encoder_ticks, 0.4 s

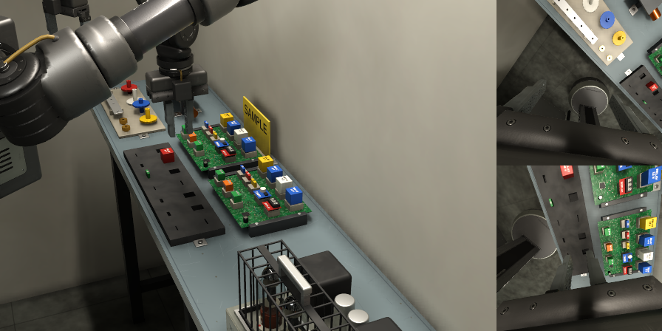R joints 114 24 -113 118 -69 14 -57, 462 -172 1019, 0 0 -100, 86 -51 0, 25. L joints 122 28 -123 92 -72 28 151, 565 266 1086, 0 0 -100, 0 -100 0, 110. Torso joints 756. Base. Camera -451 -1056 1619, 69 54 -48, 61 -79 -2
3347,2326,767,3391,1262,2203,1397,25,3439,2362,647,3099,1229,2362,3764,110,756,0,0,2048

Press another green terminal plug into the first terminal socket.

done
